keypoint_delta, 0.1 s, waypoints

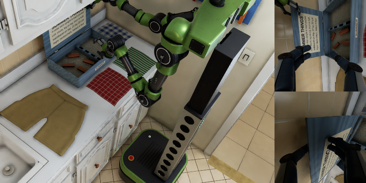R -184 1195 1730, -69 68 24, 64 73 -23, 40, tips 0 -29 145, 12 28 146, -12 28 146. L -54 1226 1331, -55 47 69, 29 88 -37, 50, tips 0 34 146, 12 -33 147, -12 -33 147. Base. Camera 1539, 12 77 63, 99 -15 0

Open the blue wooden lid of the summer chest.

R496500503497497501502503498t500500500i500500501m500500500 L499500500501504498499496501t500499500i500500500m500501500
